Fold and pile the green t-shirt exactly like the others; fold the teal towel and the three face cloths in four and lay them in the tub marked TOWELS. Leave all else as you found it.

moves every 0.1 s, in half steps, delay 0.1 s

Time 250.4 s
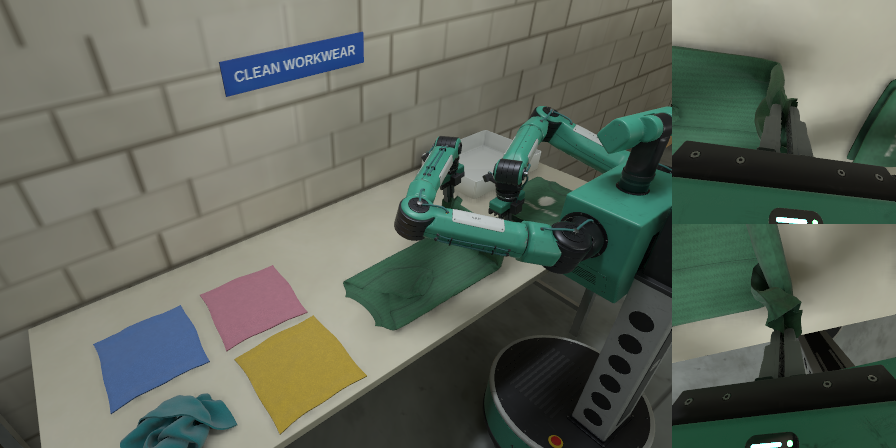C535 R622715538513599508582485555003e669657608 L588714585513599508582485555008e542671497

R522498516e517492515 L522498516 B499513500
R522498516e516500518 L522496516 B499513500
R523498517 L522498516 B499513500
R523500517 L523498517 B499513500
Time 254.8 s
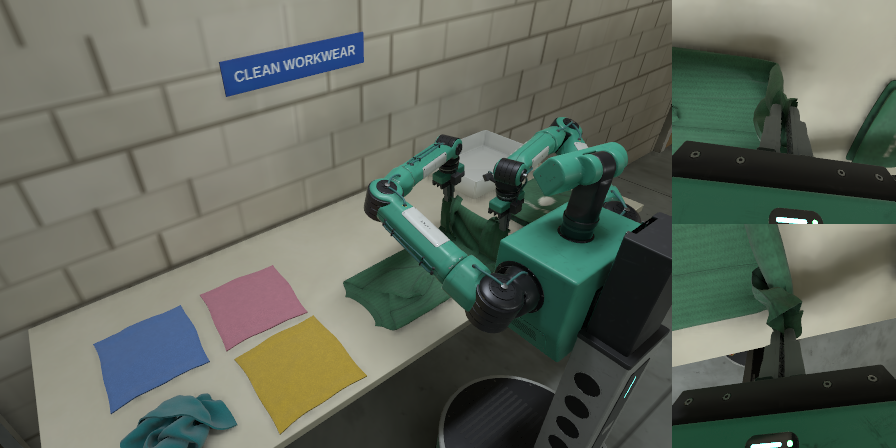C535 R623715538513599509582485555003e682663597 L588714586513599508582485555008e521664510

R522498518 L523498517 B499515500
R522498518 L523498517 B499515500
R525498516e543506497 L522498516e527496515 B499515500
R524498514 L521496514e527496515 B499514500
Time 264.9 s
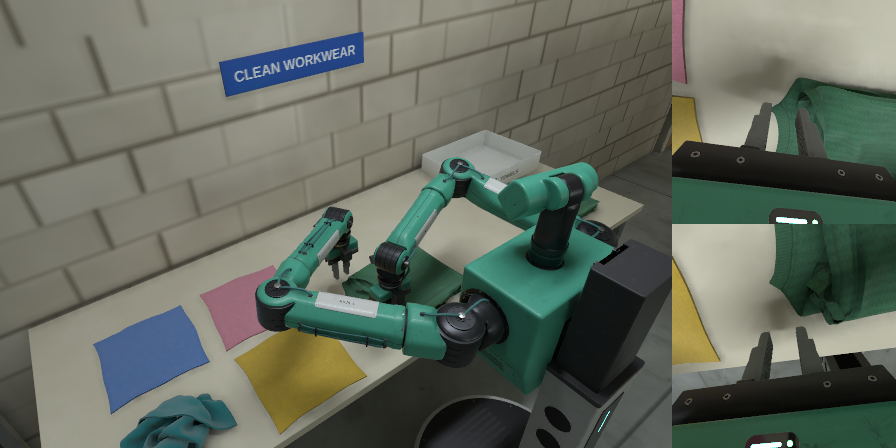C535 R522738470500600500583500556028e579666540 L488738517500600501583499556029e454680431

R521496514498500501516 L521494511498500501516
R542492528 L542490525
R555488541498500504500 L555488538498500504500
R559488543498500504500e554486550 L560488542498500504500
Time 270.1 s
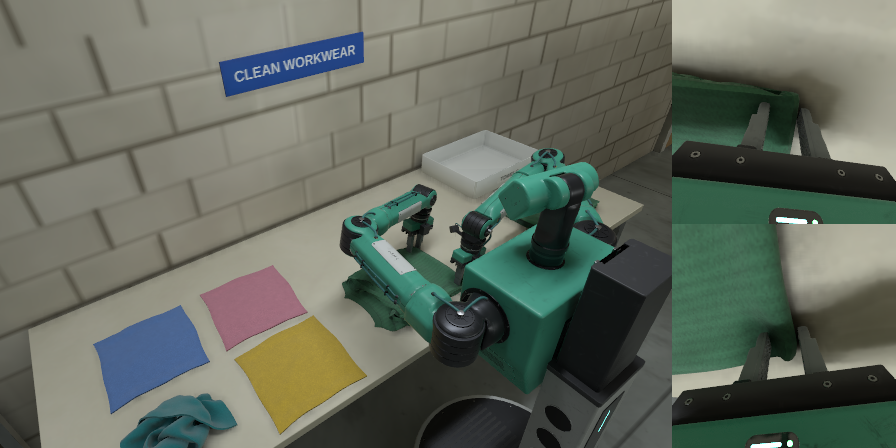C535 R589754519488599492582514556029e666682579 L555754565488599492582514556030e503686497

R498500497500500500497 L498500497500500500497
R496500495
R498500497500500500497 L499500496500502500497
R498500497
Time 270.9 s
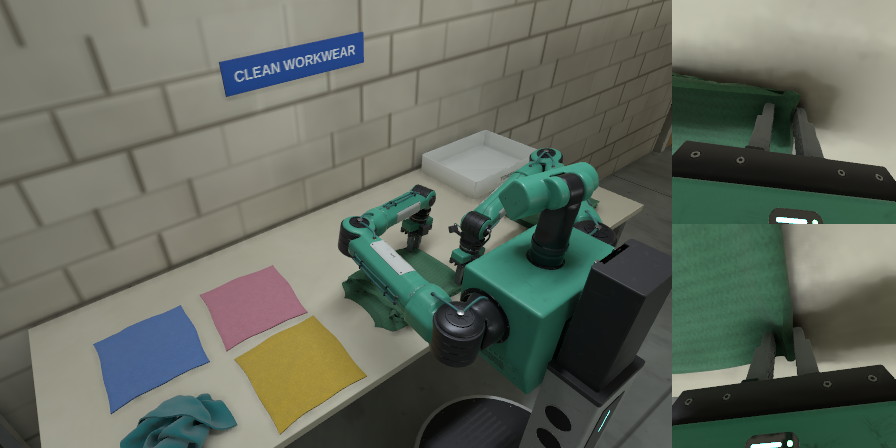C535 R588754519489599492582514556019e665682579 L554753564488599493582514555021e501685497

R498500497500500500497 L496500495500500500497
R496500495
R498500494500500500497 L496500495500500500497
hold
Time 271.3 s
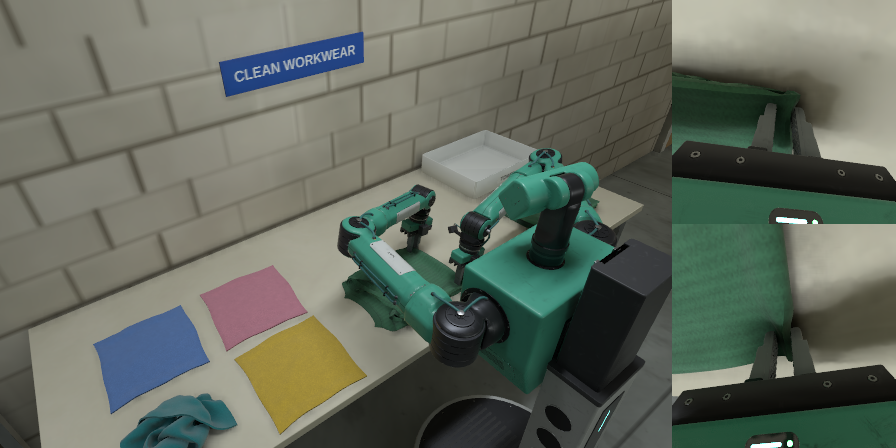C535 R587754518488599492582514556015e664682579 L553753564488599492582514555017e501685496

hold
L499502498500500500497
hold
hold
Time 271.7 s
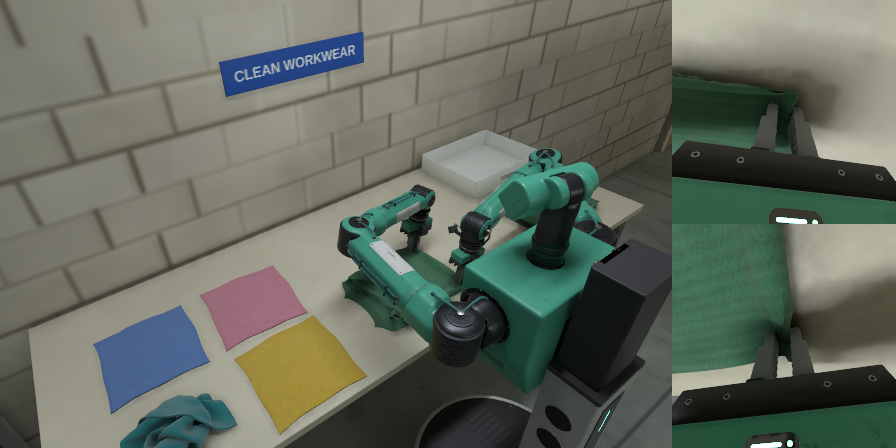C535 R587754518488599492582514556015e664682579 L553753564488599492582514555015e501685496

hold
R499500498502500499495 L499502496500500500494
R499496498 L499498496
R496484495502500499496 L496486495502500499497e494492495
R495470494 L494470495e494480495
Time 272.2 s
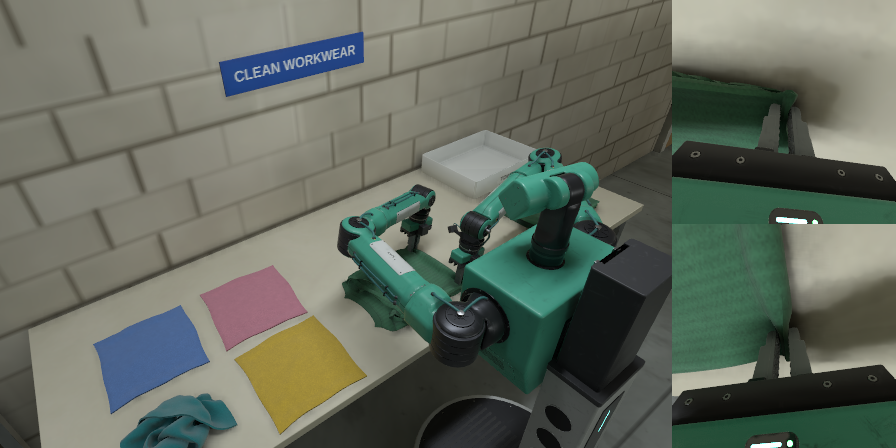C535 R587753518488599493582514556010e664681579 L553753563488599492582514555008e501685496

R495458491500500497497 L492458493500500497497
R494452492 L494452492502500496500
R491446492502500499497 L492446493
R493442491502500496500e485458494 L491442492502500499500
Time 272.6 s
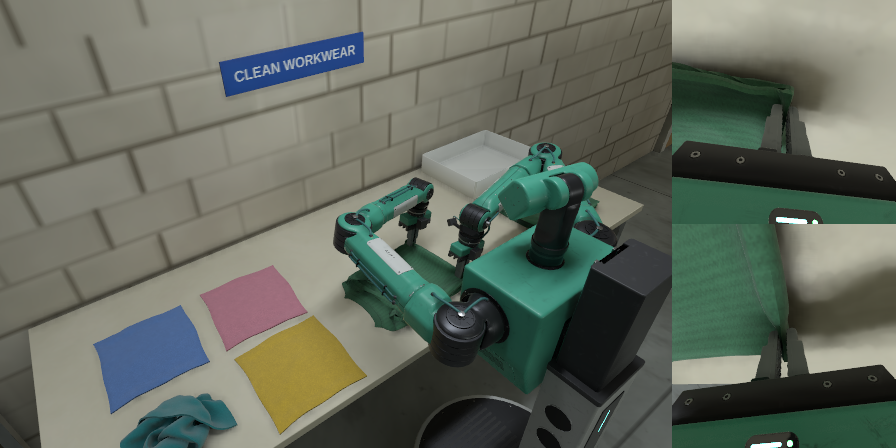C535 R586744517490599493582512556007e662676579 L552744562490599494582512555006e498681495

R493438491502500496500e488456494 L491438492500500497500
R493436491e490460490 L492436493502500496500
R493432491502500499500 L494434495
R494430492502500496500 L495430494503500498500
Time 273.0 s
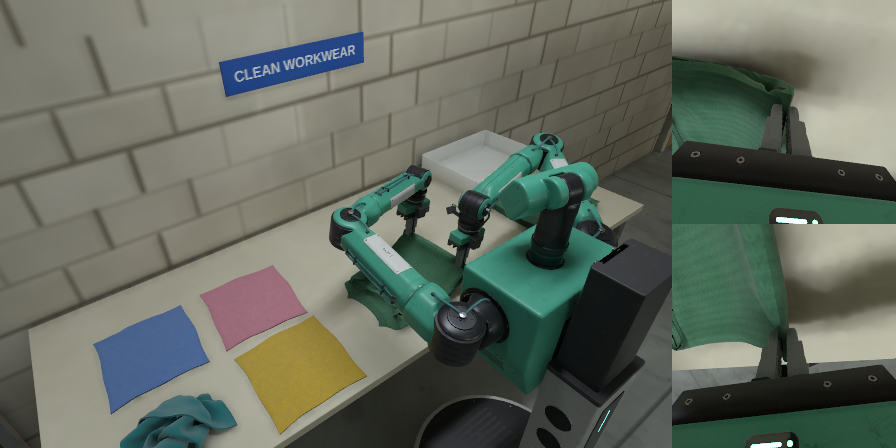C535 R584729516492600495582510556007e659665577 L550729561492600495583509556006e496673492

R495426494502500496500 L495426494e497464490
R498424494 L496422495502500496500e500462490
R499422496502500499500 L499420498e505466494
R502422499502500496500 L502420499502500499500e509466495
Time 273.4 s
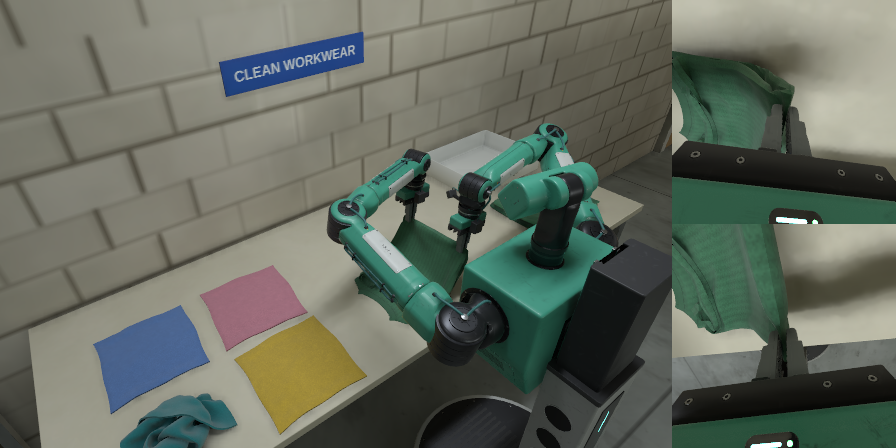C535 R583715515493600496583508556007e659658575 L549715561495600496583506556006e495667490

R502420499502500496500 L502420499502500499500e512464496
R503420498 L502420499502500499500e513468497
R504420499502500499500 L503420500502500499500e516466498
R506420501502500496500 L504420502502500499500e522462498
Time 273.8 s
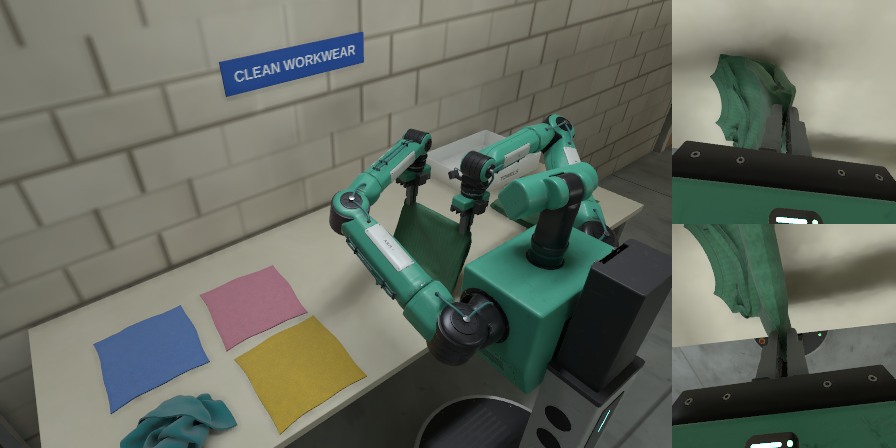C535 R584698516495600497583506556007e660650571 L550698561496600497583505556006e497659488

R506422501 L506422501500500497500
R504424499e505470484 L506422501503500498500e524456494
R504426499502500499500e505468484 L504426502e528446491
R506428498503500498500e501472484 L506426501502500499500e531452494
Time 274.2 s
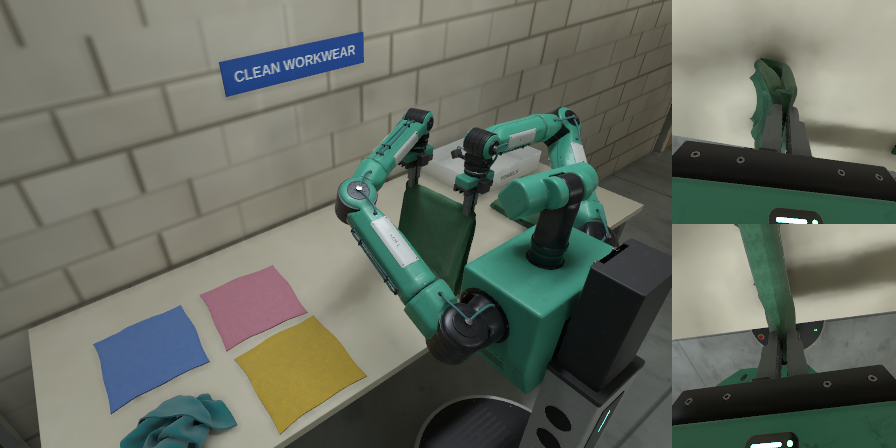C535 R585682516497600498583504556007e662643568 L551682562497600498583503556006e501650487

R506430501e499476486 L506430501502500499500e529468498
R504434502500500497500e499478486 L503434500502500499500e529464495
R506438501e497478487 L503438500502500499500e534458491
R506442498502500499500e497480487 L503440500e534464494
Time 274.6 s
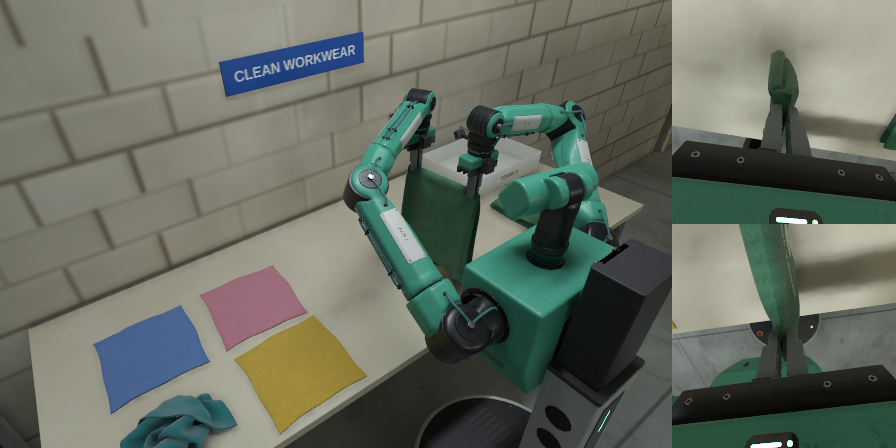C535 R586667517499600499583502556007e663636564 L552667563498600499583502556006e508640486

R504446499502500499500e496482488 L503444500502500499500e530478500
R503450500e494484489 L503450500502500499500e528484504
R502454499502500499500e496482488 L503454500
R503460498502500499500e502478483 L502460499502500499500
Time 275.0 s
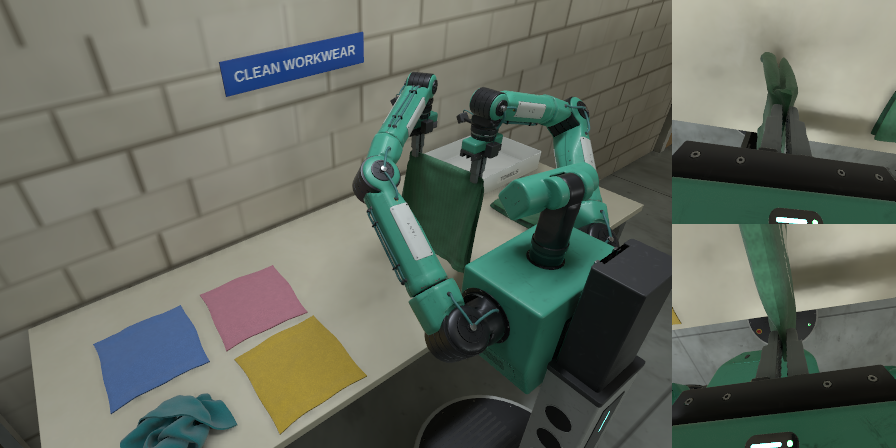C535 R587656518499600499583501556007e663632561 L553656564500600500583500556006e514634485

R502476496e503484488 L502474496
Re501494494
hold
hold
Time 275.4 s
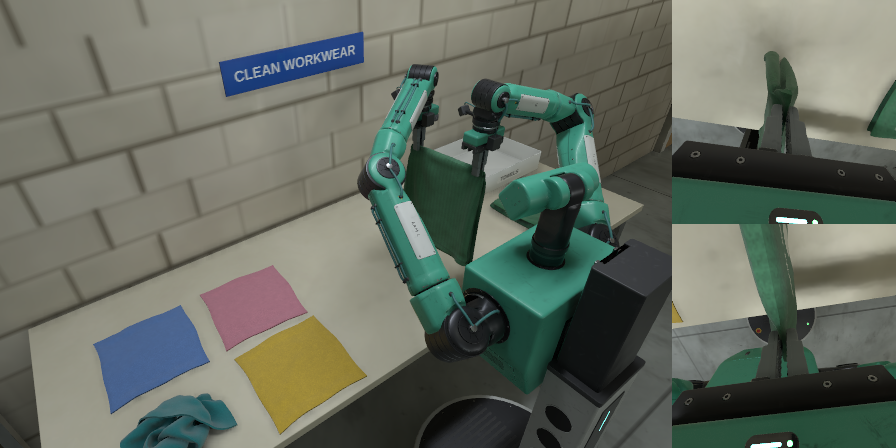C535 R587652518499600500583500556007e663629559 L553652563500600500583500556006e517632485

hold
hold
R501496494
R501496494 L499498496
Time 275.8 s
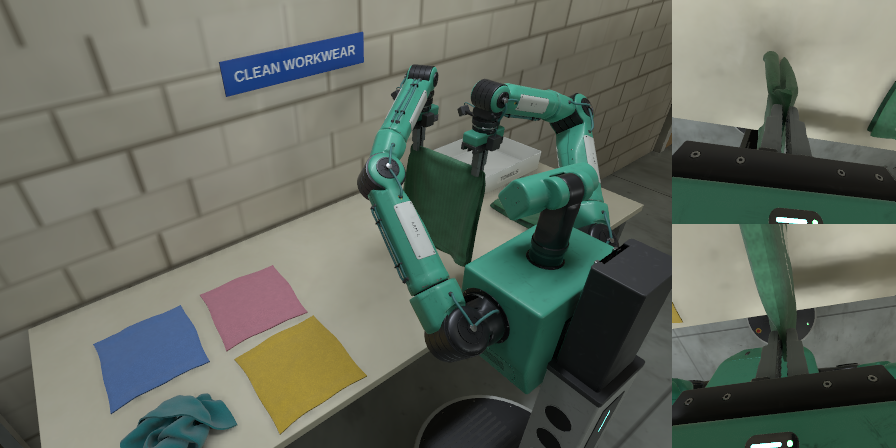C535 R587652518499600500583501556007e663629559 L553652564500600500583500556006e517632485

R501498494 L499498496
hold
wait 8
B500496500
B500490500
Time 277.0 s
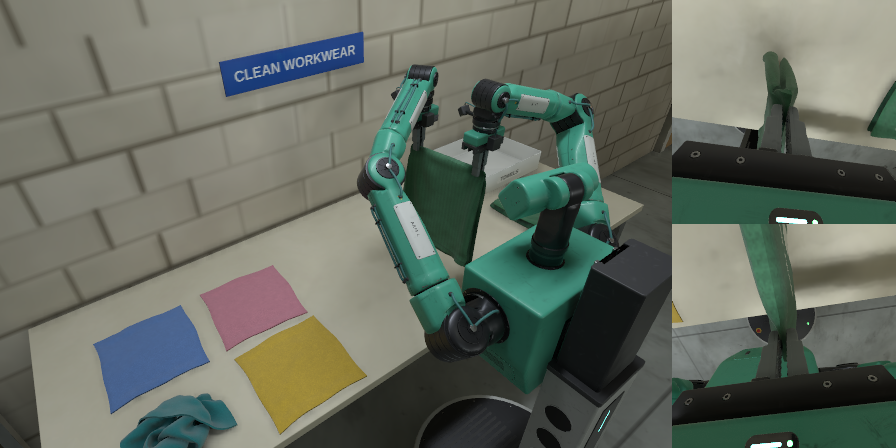C535 R587652517499600500583501556007e663629559 L553652563500600500583500556006e517632485

B500483500
B501477500
B501470501
B501465501
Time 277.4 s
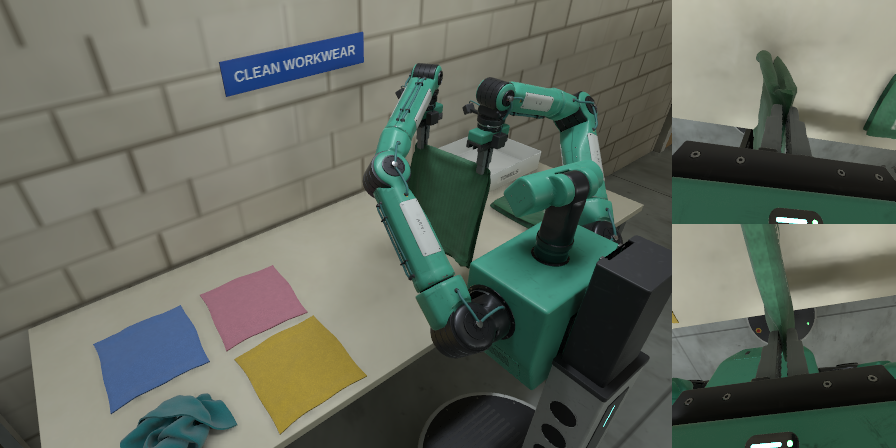C535 R592652521500600500583500556007e669629563 L558652567500600500583500556006e522632488

B500459500
B501453500
B501448501
B501443501
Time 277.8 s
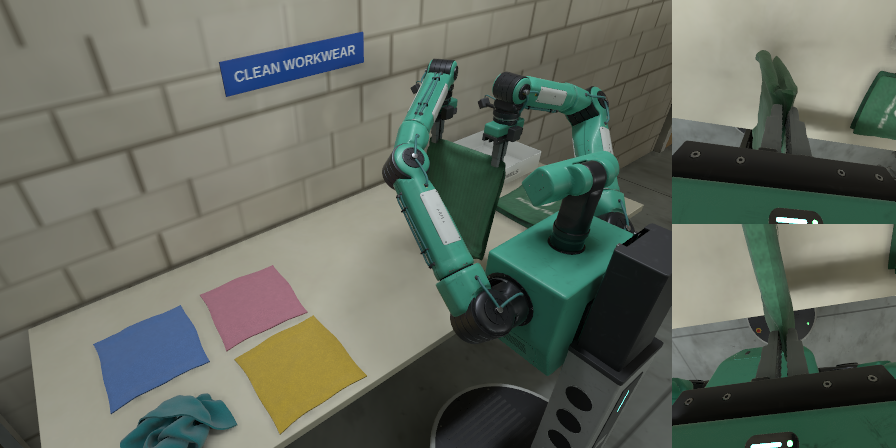C535 R609652532500600500583500556007e687628576 L575652578500600500583500556006e541632501

B501439500
B502436500
B501433501
B501430501
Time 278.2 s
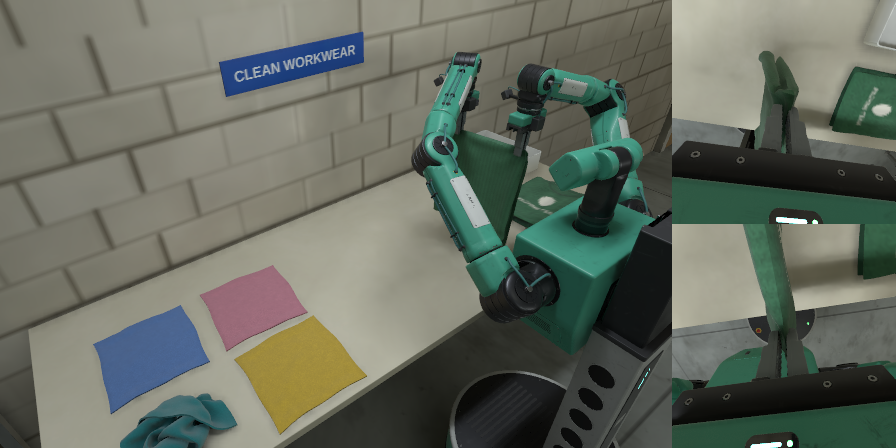C535 R628652546499600500583501556007e704629587 L594652592500600500583500556006e558632513

B501429500
B502427500
B502426501
B501427501
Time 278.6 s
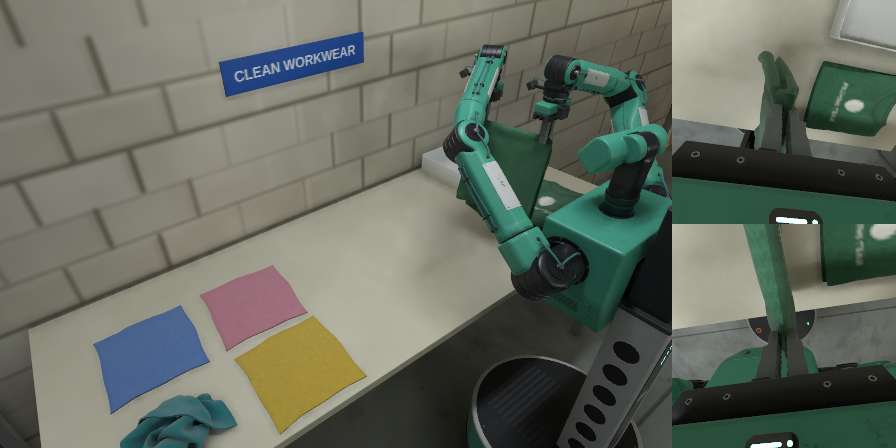C535 R653652563499600500583500556007e729629605 L619652609500600500583500556006e583632530

B501427501
B501428501
B502430500
B501433500
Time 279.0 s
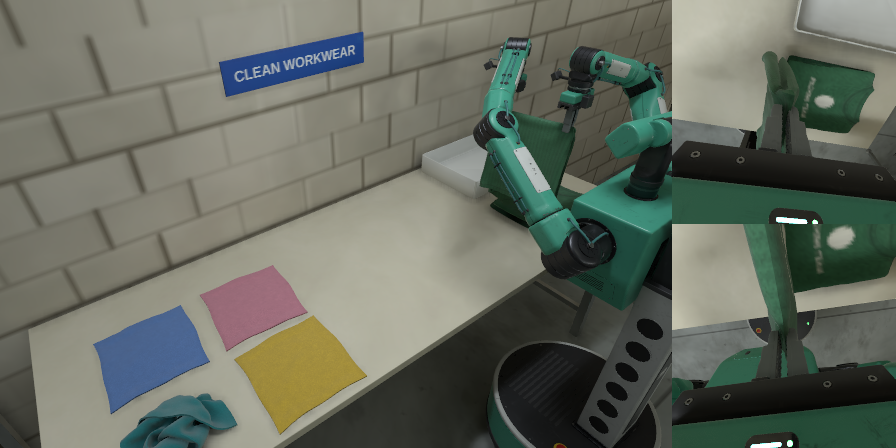C535 R678652582499600500582501557007e754628624 L644652627500600500583500556006e608632548

B501436501
B501439501
B502443500
B501448500
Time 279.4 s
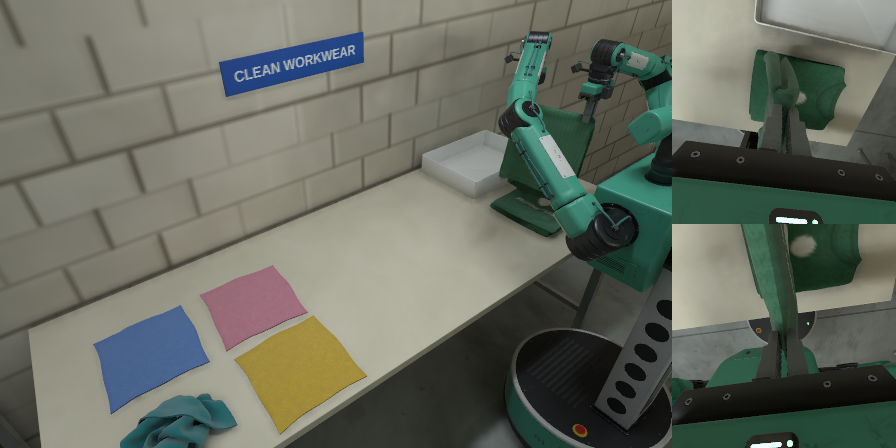C535 R701652598499600500582501557007e777628640 L667652644500600500583500556006e631632564

B501453501
B501459501
B501464500
B500470500
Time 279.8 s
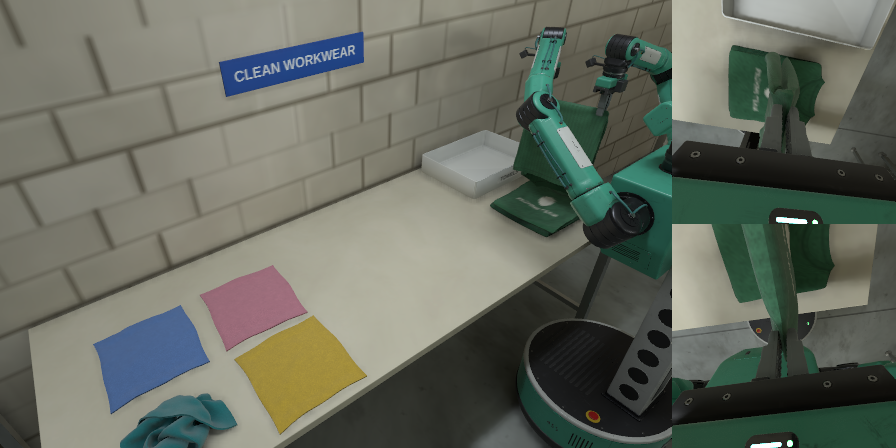C535 R718652610499600500582501557007e793628652 L684652656500600500582500557006e647632576

B500476500
B500482500
B501490500
hold
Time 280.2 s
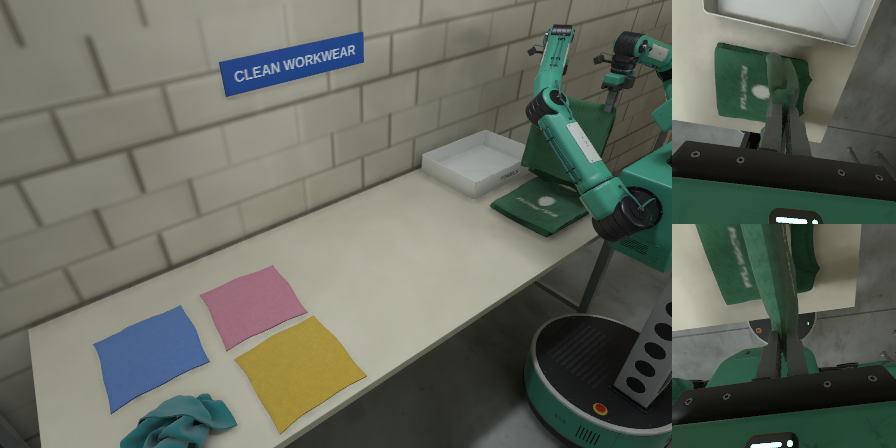C535 R727652616499600500582501557007e802628658 L693652662500600500582500557006e656632582

hold
hold
hold
hold
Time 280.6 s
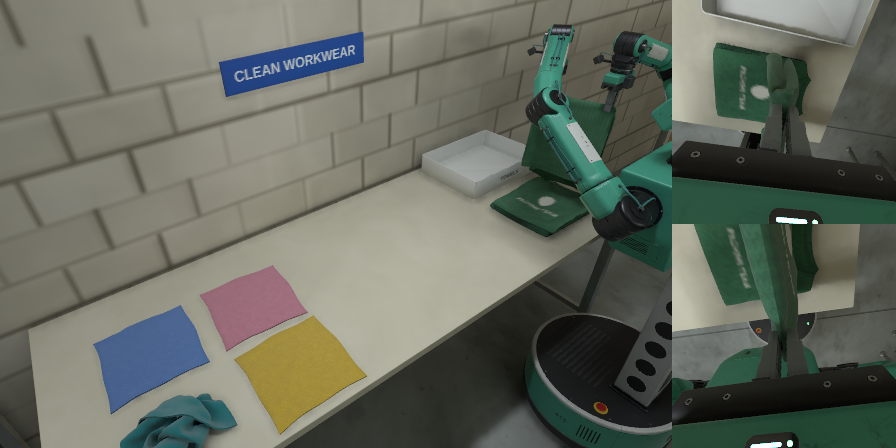C535 R727652616500600500582500557007e803628659 L692652662500600500582500557006e657632583

hold
hold
hold
hold
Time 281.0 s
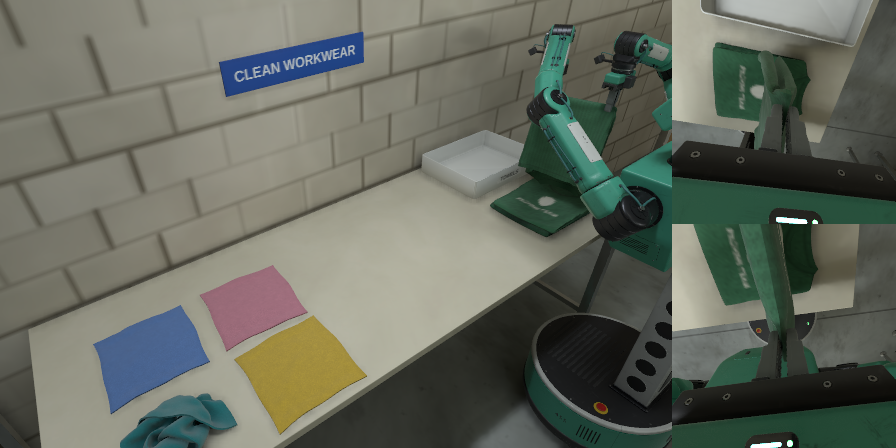C535 R727652617499600500582501557007e803629659 L693652662500600500582500557006e657632583

hold
hold
hold
hold
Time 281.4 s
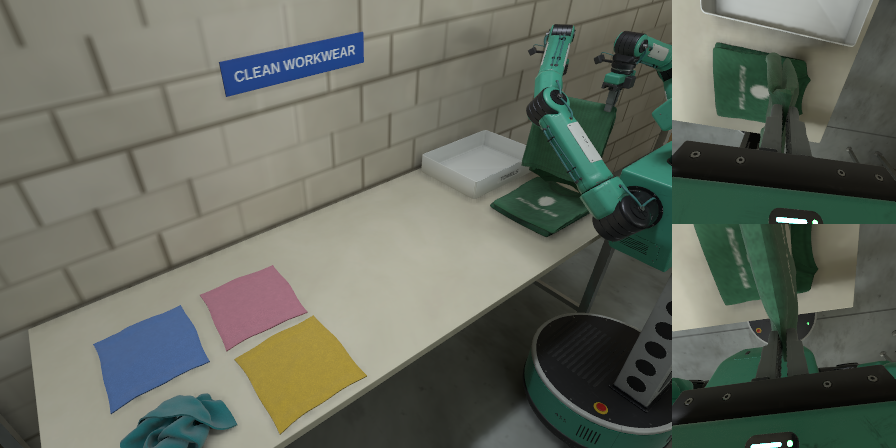C535 R727652617499600500582501557007e803629659 L693652662500600500582500557006e657632583

hold
hold
hold
hold
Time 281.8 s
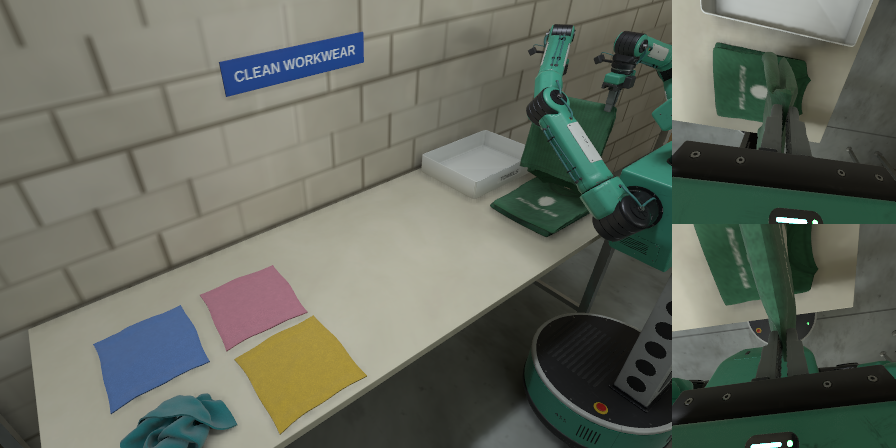C535 R727652617499600500582501557007e803629659 L693652662500600500582500557006e657632583

hold
hold
hold
hold
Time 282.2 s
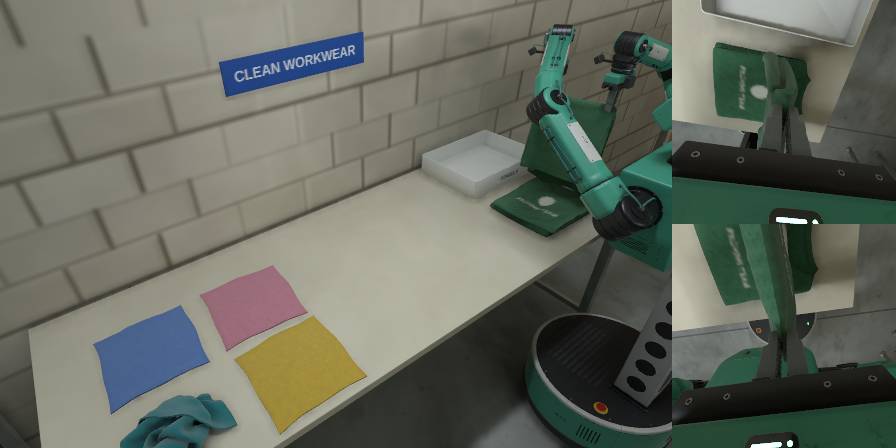C535 R727652617499600500582501557007e803629659 L693652662500600500582500557006e657632583

hold
hold
hold
hold
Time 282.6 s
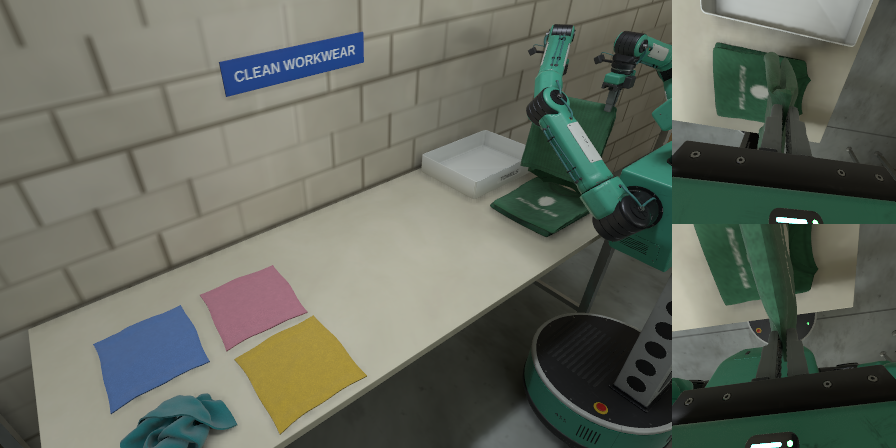C535 R727652617499600500582501557007e803629659 L693652662500600500582500557006e657632583

hold
hold
hold
R510500503503500498500e509498498 L510500503503500498500
R520502510505500494500e519494492 L520500510504500495500
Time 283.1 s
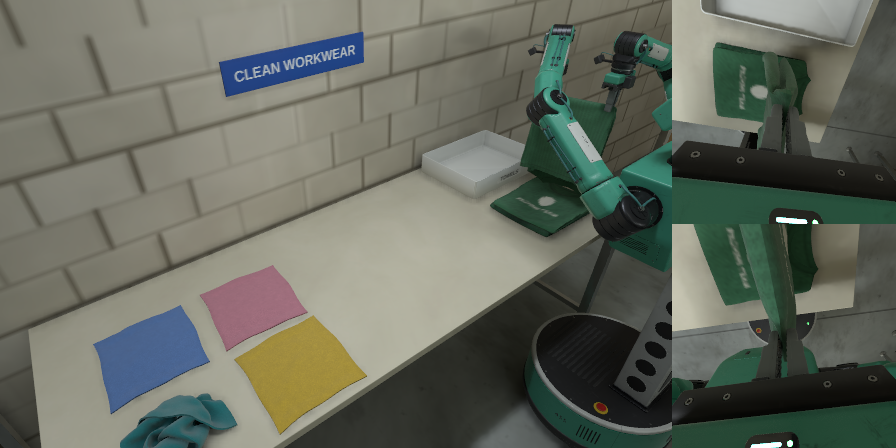C535 R727652617500600500582500557007e803629659 L693652662500600500582500557006e657632583

R528502514507500492500e530488487 L528500514505500494500
R532502515505500491500e535484483 L533502517507500492500
R536502517507500489500e538484481 L536502517507500489500
R539504521509502488500e538484478 L538502519509500488500
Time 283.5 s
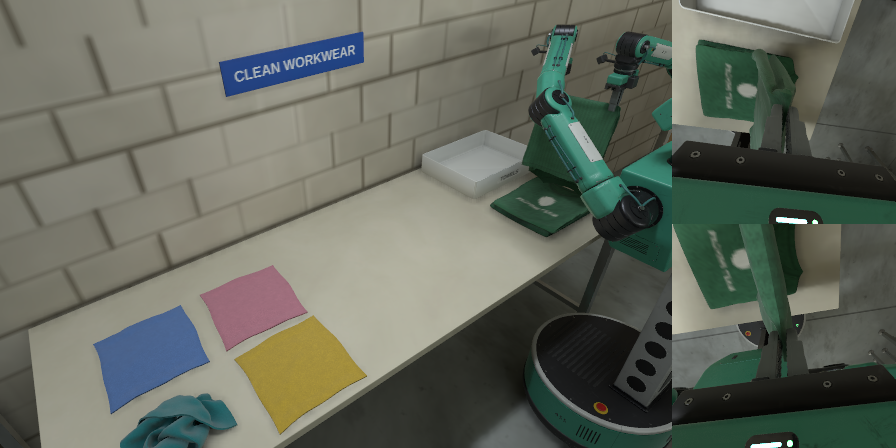C535 R734653621506600504582493557007e809626656 L699653666505600504582493556006e660633585

R540504522509502488500e537486479 L540502522509500488500
R543502523509500488500e533494487 L543502523509500488500
R544502521509500488500e532496485 L544502524509500488500
R543504523510500487500e532494483 L543502523510500487500
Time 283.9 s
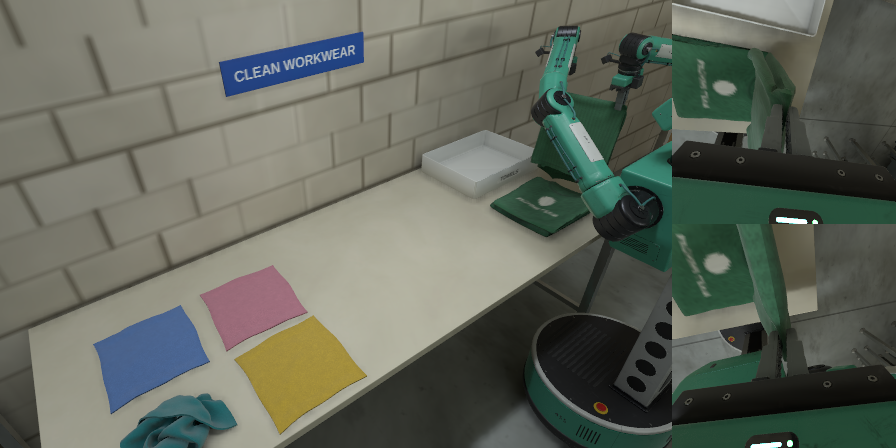C535 R743654626514599509581483556007e818623652 L708654672514599510581483556006e663635588

R542502521510500487500e527496486 L540502522510500487500
R539502521509500488500e531496484 L539500521509500488500
R536502520507500489500e532490475 L536500520507500489500
R533502517507502489500e531484468 L533500517508500491500
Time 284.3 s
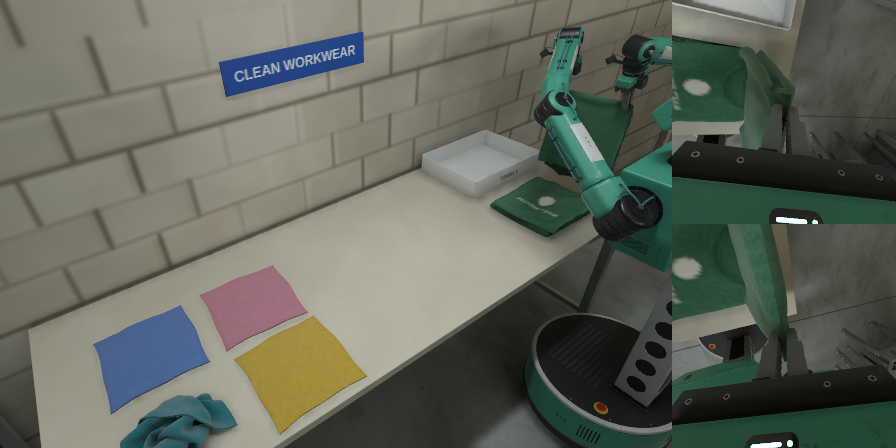C535 R752655631522596515579473554007e825622648 L717655677523596515579473554006e667637590

R530500512508502491500e525484470 L528500514507500492500
R523500510507500492500e520488477 L523500510505502494500
R514498505e510494487 L514498505
R504500499e502498496 L502500499
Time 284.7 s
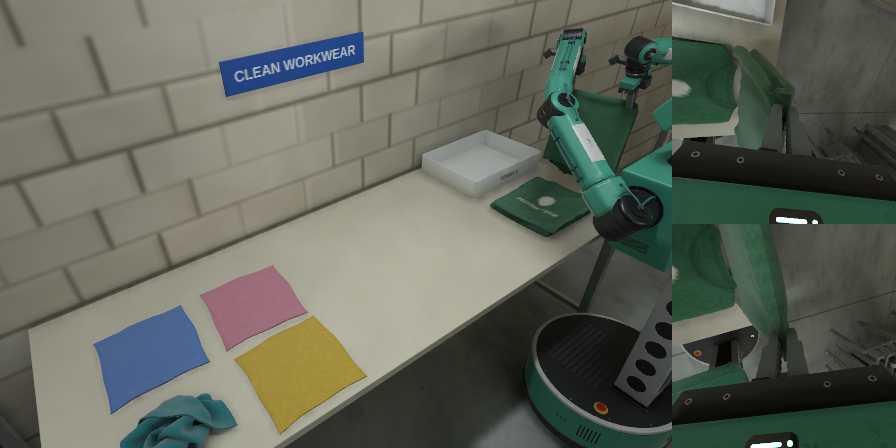C535 R758656635528594519578467553007e831619641 L723655680528594519578467552006e670639592

R494512492 L494512492502498499500
R487524487 L487524487
R479530483 L479530483
R477528480502500499500 L477530480
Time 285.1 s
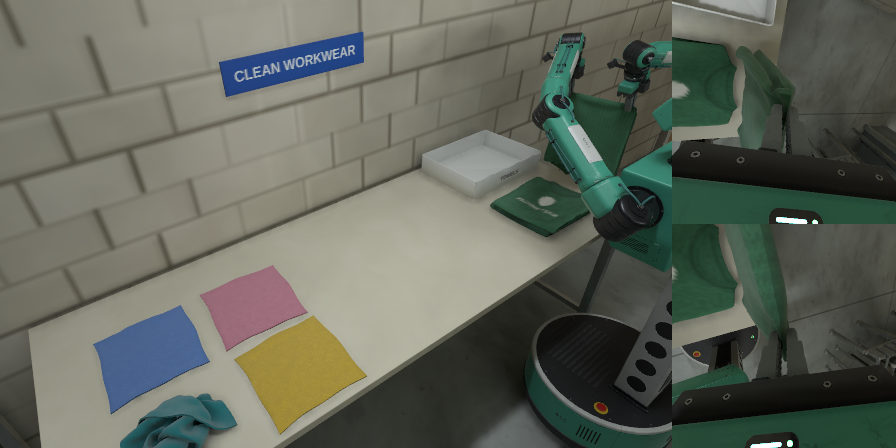C535 R756659634528594519578466553007e831619641 L722659679528594519578466553006e666640592

R473528475e470486500 L474528477
R469528473e465484497 L470526475
R466528473e460486501 L465526471
R464530470e456486502 L462530471500500497500
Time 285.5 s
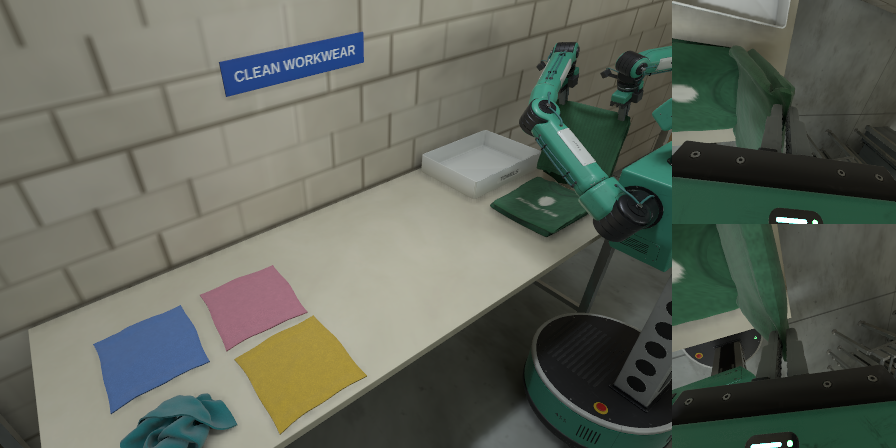C535 R750666629528594520578465552007e825616641 L716665675528594520578466553006e655643589

R461532469499500498500e450484501 L462534471
R460534468500500497500e444486500 L461536469
R460536468e443486499 L458536469
R459538466e440486498 L457536467
